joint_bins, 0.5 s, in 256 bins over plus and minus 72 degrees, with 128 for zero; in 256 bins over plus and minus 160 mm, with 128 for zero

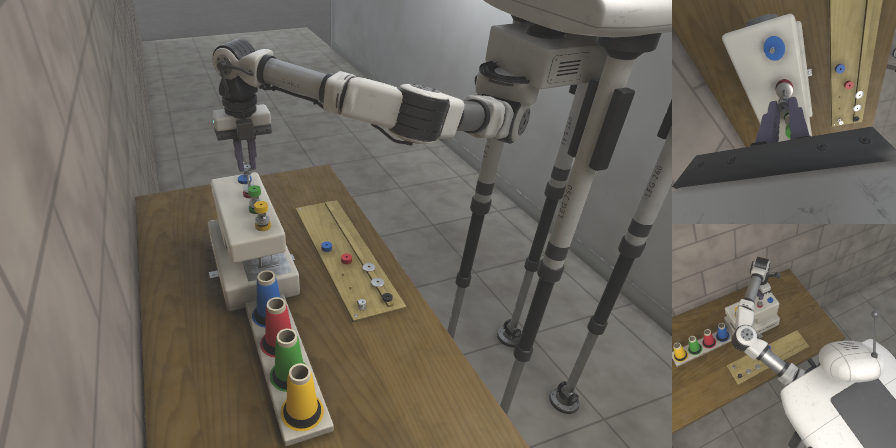R joints -33 108 87 79 73 96 43, 814 -82 261, 0 0 -100, -100 1 0, 14. Torso joints 582. Base. Camera 949 869 775, -27 -77 -58, -94 33 0

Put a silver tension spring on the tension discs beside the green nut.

128 127 129 129 129 127 127 1 128 128 128 128
